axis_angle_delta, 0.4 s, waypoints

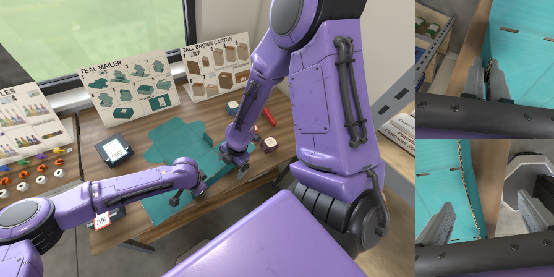R 334 -286 109, 0 3 -100, -99 -15 -1, 94. L 343 -146 58, 4 -24 -97, 99 15 0, 11. Base. Head -32 54. Camera 111 -37 743, 49 -31 -81, -53 -85 0

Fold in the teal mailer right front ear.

right position: -5.0 -9.1 -2.8; rotation: -0.98 0.07 -0.17 1.4
left position: 0.1 -0.1 -1.1; rotation: -0.81 0.43 0.39 0.2; gripper: 0.0
base: 0.0 0.0 0.0
